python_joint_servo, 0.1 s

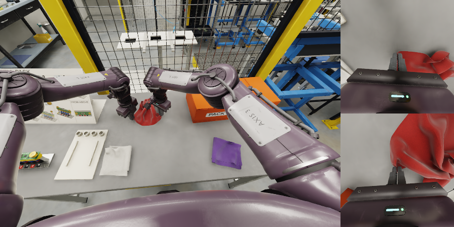R joints 89 -9 -127 42 -62 25 10, 595 2 19, 0 0 -100, 66 75 1, 3. L joints 93 21 -121 67 -63 14 16, 580 174 22, -1 0 -100, 84 -54 0, 3. Torso joints 774. Base. Head -6 53. Camera 134 -6 627, 60 -6 -80, -10 -100 0
right.servo_j([1.555, -0.164, -2.210, 0.737, -1.088, 0.439, 0.173])
right.gripper.move(0.003)
left.servo_j([1.620, 0.374, -2.110, 1.174, -1.098, 0.236, 0.274])
left.gripper.move(0.003)
torso.move(0.774)
base.move(0.000, 0.000, 0.000)
head.move(-0.099, 0.919)

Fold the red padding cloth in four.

right.servo_j([1.588, -0.102, -2.136, 0.831, -1.134, 0.379, 0.283])
right.gripper.move(0.005)
left.servo_j([1.652, 0.413, -2.066, 1.233, -1.152, 0.221, 0.381])
left.gripper.move(0.005)
